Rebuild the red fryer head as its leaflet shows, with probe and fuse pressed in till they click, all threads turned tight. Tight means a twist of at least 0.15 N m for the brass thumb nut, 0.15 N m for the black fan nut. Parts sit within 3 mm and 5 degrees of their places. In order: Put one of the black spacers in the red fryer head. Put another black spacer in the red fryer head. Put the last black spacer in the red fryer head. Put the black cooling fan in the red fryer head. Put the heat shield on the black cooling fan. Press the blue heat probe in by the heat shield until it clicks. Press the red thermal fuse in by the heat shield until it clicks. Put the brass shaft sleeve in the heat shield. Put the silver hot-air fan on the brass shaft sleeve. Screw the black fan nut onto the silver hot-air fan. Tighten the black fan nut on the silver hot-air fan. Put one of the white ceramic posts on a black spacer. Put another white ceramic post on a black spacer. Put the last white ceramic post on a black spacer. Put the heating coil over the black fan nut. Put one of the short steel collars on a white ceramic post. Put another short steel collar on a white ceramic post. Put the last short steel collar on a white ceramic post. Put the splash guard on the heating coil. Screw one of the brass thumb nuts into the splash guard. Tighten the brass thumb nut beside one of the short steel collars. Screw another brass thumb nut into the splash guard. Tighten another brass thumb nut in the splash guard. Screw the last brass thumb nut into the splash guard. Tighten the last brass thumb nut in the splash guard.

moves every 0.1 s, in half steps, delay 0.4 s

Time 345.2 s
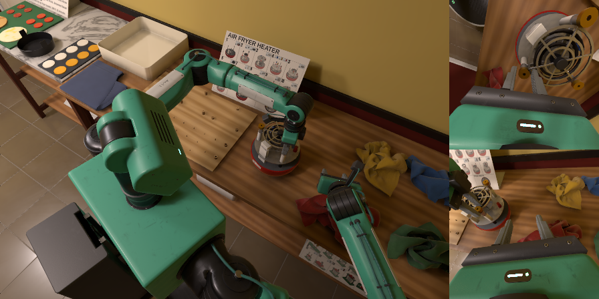C554 R589696367523559577596500471052e592673234 L556710402499600500531500595032e477656449

L497498500501414499500e501496499
L497498500501394499500
L497498500500390500500
L497500500499388499500e500498500
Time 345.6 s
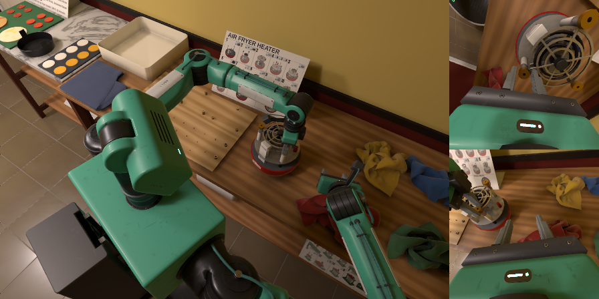C554 R589696367523559577596500471052e592673234 L556710402499600500518500598031e477656449

L497500500500388500500
L497498500500390500500
L499498499500390500500e501500499
L497498500501388499500
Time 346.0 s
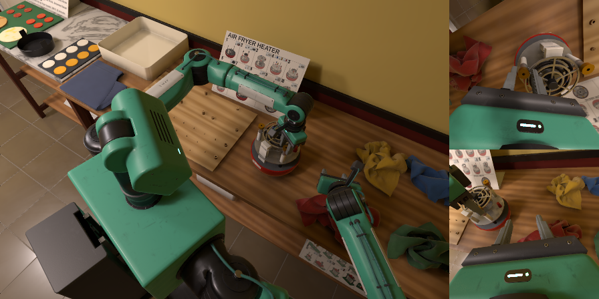C554 R589696367523559577596500471052e592673234 L557710402499600500443500582031e477655449

L497498500501388499500e501496499
L497498500499390499500
L497498500499390499500e501494499
L496498501500388500500
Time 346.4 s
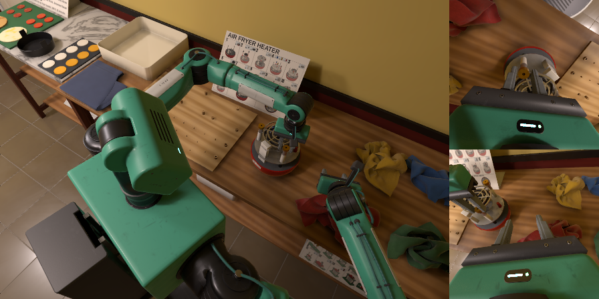C554 R589696367523559577596500471052e592673234 L557711402499600499401499515031e477655449

L497498500500388500500
L497500500499388499500e501494499
L497498500499388499500
L496496501500390500500
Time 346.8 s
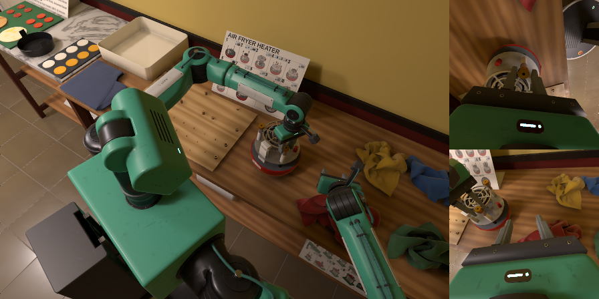C554 R589696367523559577596500471052e592673234 L557710402500600499421500439031e476653450

L496498501500390500500e503494497
L499498501500388500500
L499498501499388499500
L497500500499390499500e503494497
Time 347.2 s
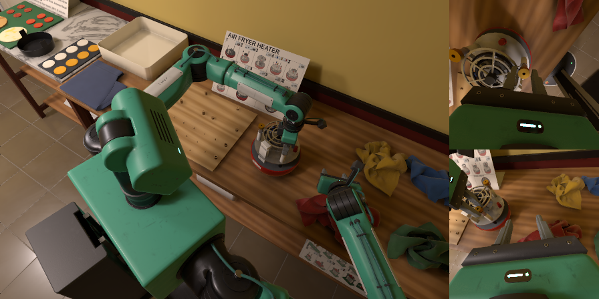C554 R589696367523559577596500471052e592673234 L557710402501600499490500401031e476652450

L496500501500390500500
L497498500500388500500
L497498500500388500500e504494496
L497498500499388499500
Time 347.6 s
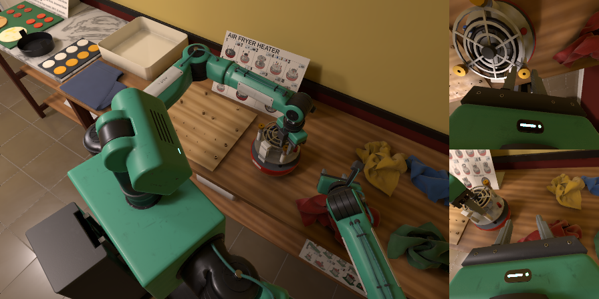C554 R589696367523559577596500471052e592673234 L557711402501600500565499424031e476651450

L497498500500388497500e504492496
L494498500500390500500
L496498498500398500500e506492495
L497498500500434500500
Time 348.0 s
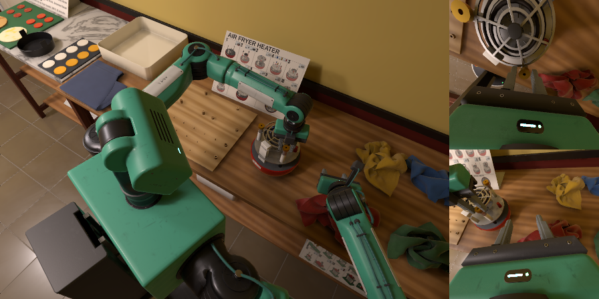C554 R589696367523559577596500471052e592673234 L557711402500600501600500495031e476649449

L497498500500474500500
hold
L496498501500500500469
hold
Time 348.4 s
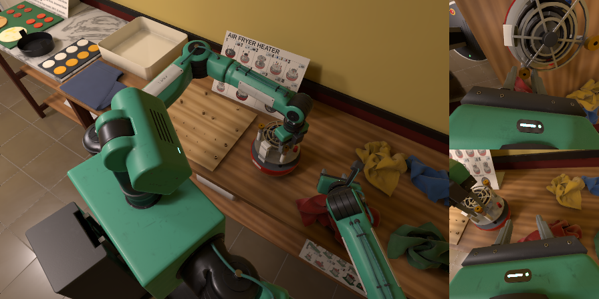C554 R589696367523559577596500471052e591672234 L557711402500600501581500559031e477647448

L497498500
hold
L496498498500508500500
L497498500500546500500
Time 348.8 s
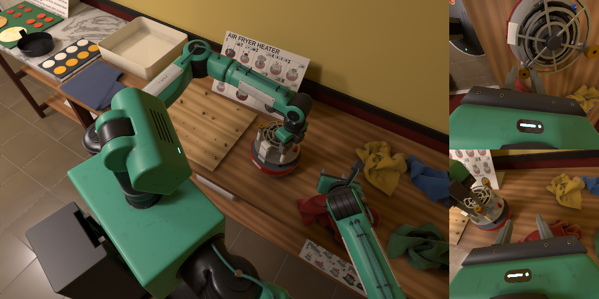C554 R589696367523559577596500471052e591672234 L557711402499600501579500561023e477647449

L497498500500586500500e499506501
L497498500500606500500
L496498498500610500500
L496498498500612500500e501514501
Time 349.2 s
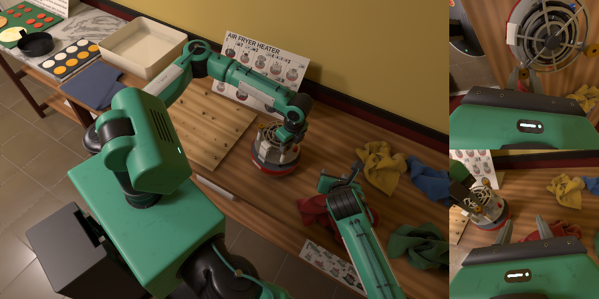C554 R589696367523559577596500471052e592672234 L557711402499600501587500550023e477648449

L496498498500612500500
L496498498500612500500e499506501
L494500500500612500500
L494500500500612500500
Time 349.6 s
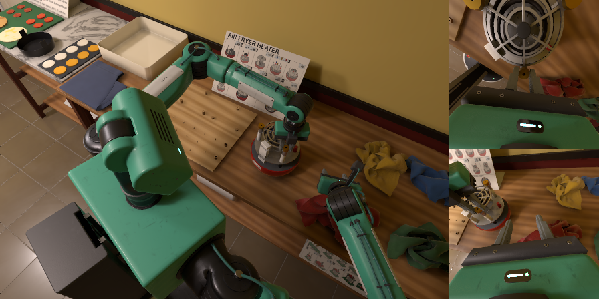C554 R589696367523559577596500471052e592673234 L557711402501600501596500473022e476650449

L494500500500610500500e504512499
L494500500500610503500
L494500500501612501500
L494500500501612501500e501504499
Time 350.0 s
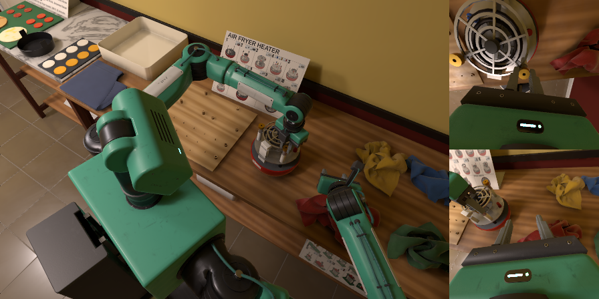C554 R589696367523559577596500471052e592673234 L557711402502600500547499412022e476651450

L494500500501610501500
L494500500501610501500
L494500500501612501500e506510498
L494500500501612501500
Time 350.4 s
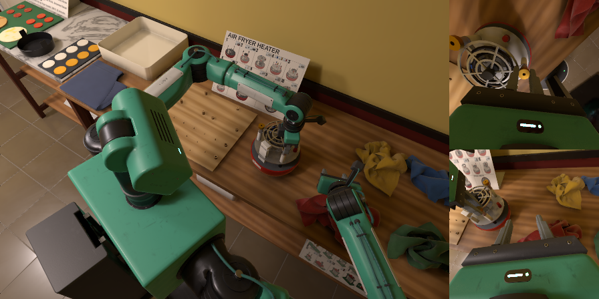C554 R589696367523559577596500471052e592673234 L557711402501600499468500405022e476653450

L493500501500612500500
L494500502500610500500e501504499
L496500501501610501500
L496500501501612501500
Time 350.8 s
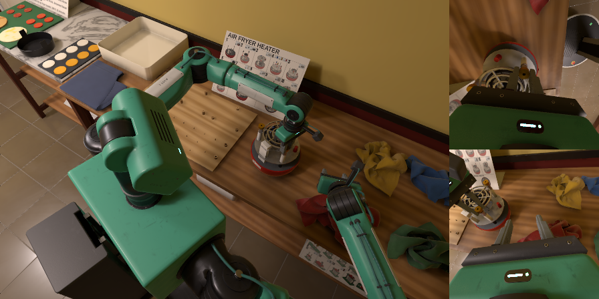C554 R589696367523559577596500471052e591672234 L557711402500600499409500458022e476654450

L496500501501612501500e503502497
L496500501500610500500
L496500501501610501500
L496500501501612501500e501502499
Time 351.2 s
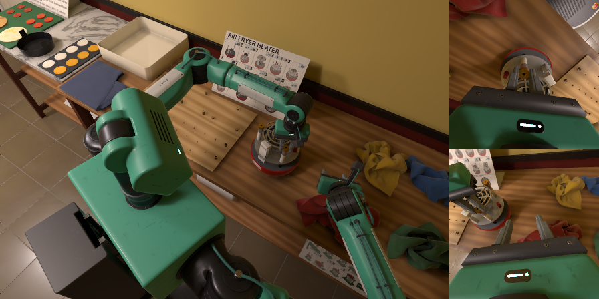C554 R589696367523559577596500471052e592673234 L557711402499600499407500536022e477655449

L496500501501612501500
L496500501501612501500
L496500501501604501500
L496500501501566501500
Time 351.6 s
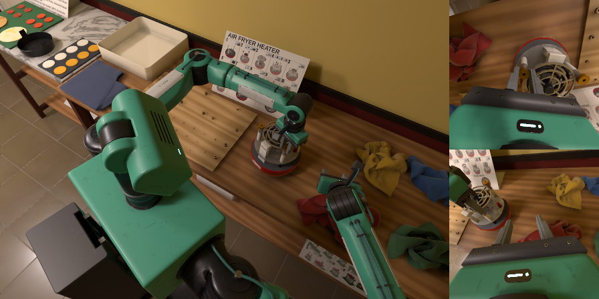C554 R589696367523559577596500471052e592673234 L557711402499600500462500592022e477656449

L496500501500526500500e501494499
hold
hold
L496500501500498500510
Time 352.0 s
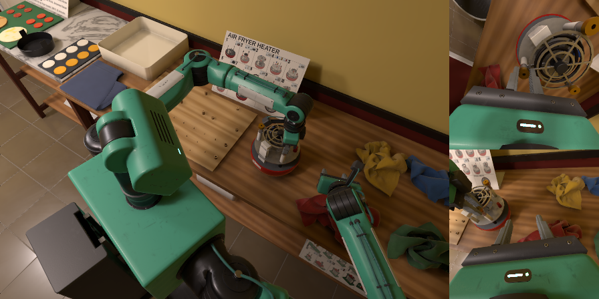C554 R589696367523559577596500471052e592673234 L557711402499600500529500596022e477657449

L496500501500498500509
hold
hold
L499496499500492500500
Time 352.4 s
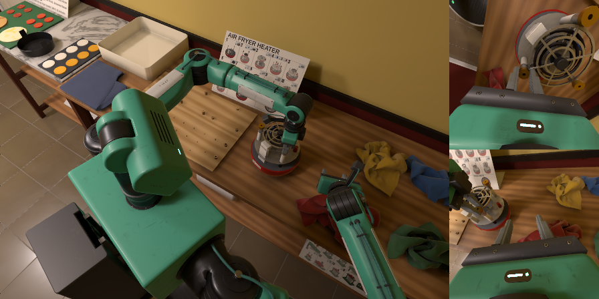C554 R589696367523559577596500471052e592673234 L557711402499600500531500595030e477656449

L499496499500454500500
L497498500500412500500
L496500498500392500500
L497498500501388499500e501496499
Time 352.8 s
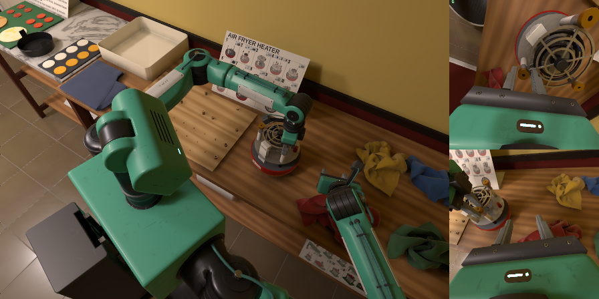C554 R589696367523559577596500471052e592673234 L557711402499600500529500596031e477656449

L497498500501386499500
L497498500500386500500
L497498500500386500500e501498499
L497498500500386500500
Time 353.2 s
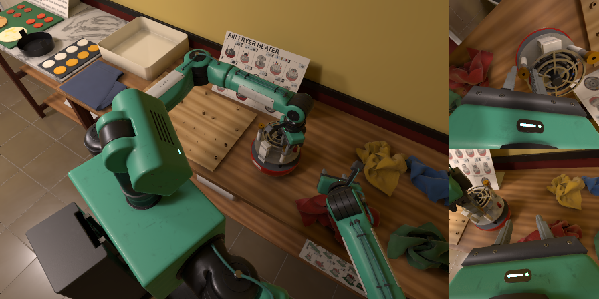C554 R589696367523559577596500471052e592673234 L557711402499600500459500591031e477656449

L497498500499386499500e500494500
L497498500499386499500
L497496500500386500500
L497498500500386500500e501498499
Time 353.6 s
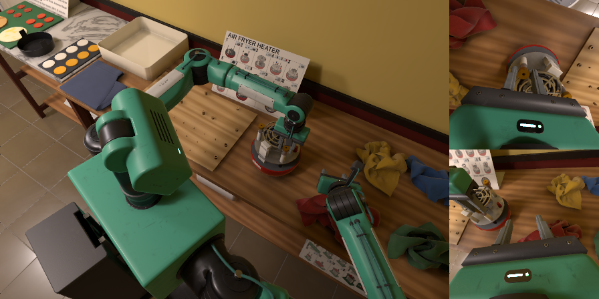C554 R589696367523559577596500471052e592673234 L557711402499600500405499532031e477655449

L497498500500386500500
L496498501500386500500e501494499
L496498501500386500500
L497498500500386500500e503492497
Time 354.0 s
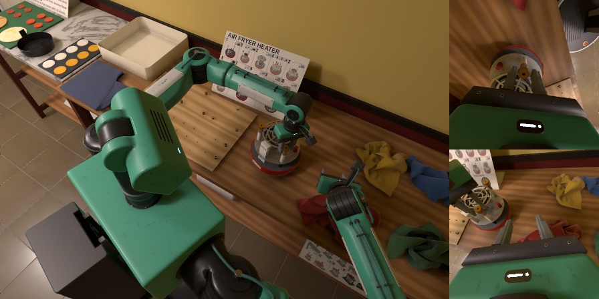C554 R589696367523559577596500471052e591673234 L557711402500600499413499451031e476654450

L497498500499386499500
L497498500499388499500e503492497
L496498501500388500500
L497498500500386500500
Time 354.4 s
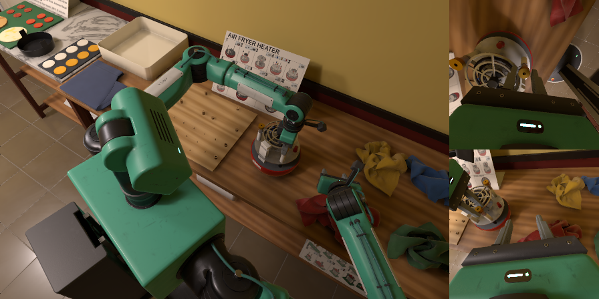C554 R589696367523559577596500471052e592672234 L557711402500600499477499403031e476653450

L499498501500386500500e504494496
L497498500500386500500
L497496500501386499500
L497498500500386497500e504492496
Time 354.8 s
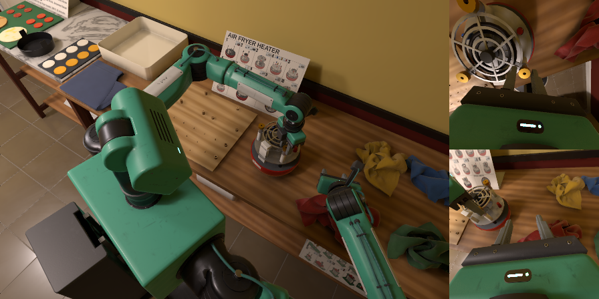C554 R589696367523559577596500471052e592673234 L557711402501600500556500417031e476651450

L496498501499386499500
L496498501499386499500e504492496
L496498501500386500500
L497496500500394500500e507490493
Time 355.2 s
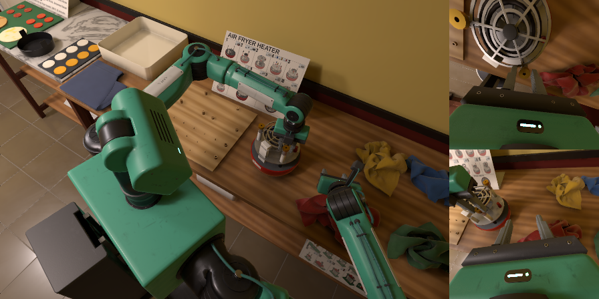C554 R589696367523559577596500471052e592673234 L557711402501600501599500485031e476649449

L496498498500432500500
hold
hold
L499498501500500500469
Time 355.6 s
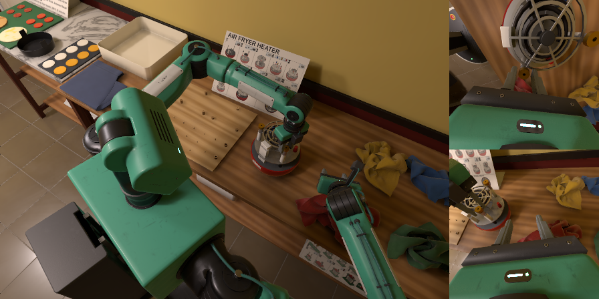C554 R589696367523559577596500471052e592673234 L557711402499600501579500562031e477647449

hold
L497498500
hold
L497498500500508500500
